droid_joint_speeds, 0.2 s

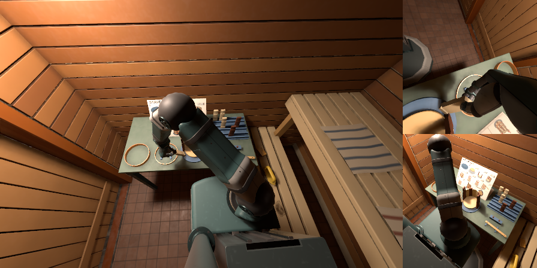R joints -48 51 105 17 -67, 386 331 931, 32 -47 -82, -31 77 -56, 7, tips 15 33 124, 23 54 126, 7 56 125. Torso joints 807. Base. Head -4 58. Camera 9 169 1744, 53 -4 -85, -7 -100 0

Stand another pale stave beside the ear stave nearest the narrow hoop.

[0.00, 0.01, 0.00, 0.00, 0.04, 1.00, -0.011, -0.050, 0.015, 0.008, 0.040, 0.015, 0.001, 0.019, 0.005, 0.000, 0.000, 0.000, 0.00, 0.00, 0.00]
